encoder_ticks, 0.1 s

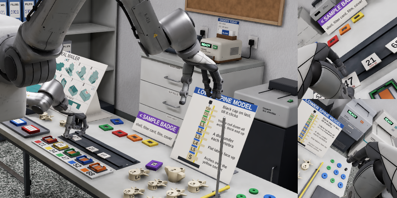R joints 4 139 -23 138 71 -19 68, 487 -426 401, 0 0 -100, 100 0 0, 104, tips 9 -10 133, 25 112 135, 7 113 135, -11 113 131. L joints 16 51 -53 125 9 -76 70, 503 239 54, -4 0 -100, -100 -4 4, 14, tips 16 -29 123, 18 -71 124, 7 -48 71, -11 -44 63. Torso joints 812. Base. Camera -470 -1332 782, 62 73 -29, 77 -64 5
2099,3628,1792,3615,2856,1829,2821,104,9,-10,133,25,112,135,7,113,135,-11,113,131,2228,2625,1448,3473,2148,1185,2850,14,16,-29,123,18,-71,124,7,-48,71,-11,-44,63,812,0,0,2048

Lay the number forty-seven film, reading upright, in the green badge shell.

2098,3628,1792,3615,2855,1829,2822,104,9,-10,133,25,112,135,7,113,135,-11,113,131,2215,2586,1419,3509,2111,1120,2867,0,17,-38,120,19,-62,121,7,-48,69,-11,-45,61,812,0,0,2048
